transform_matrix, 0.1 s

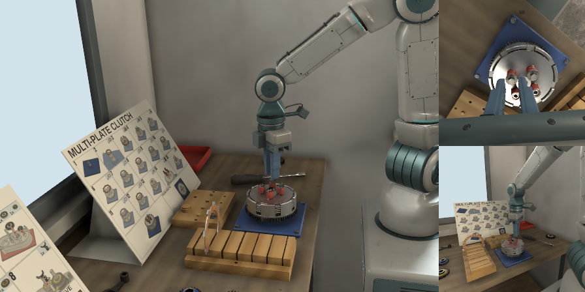R 398 43 939, 0 0 -100, -64 77 0, 18. Base. Camera 230 1056 1402, 27 -90 -35, -96 -26 -6
matrix: -0.766 -0.642 -0.003 0.398 -0.642 0.766 -0.005 0.043 0.006 -0.002 -1.000 0.939; gripper: 0.018
base: 0.000 0.000 0.000

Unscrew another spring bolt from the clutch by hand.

matrix: -0.772 -0.636 0.000 0.398 -0.636 0.772 -0.003 0.043 0.002 -0.003 -1.000 0.931
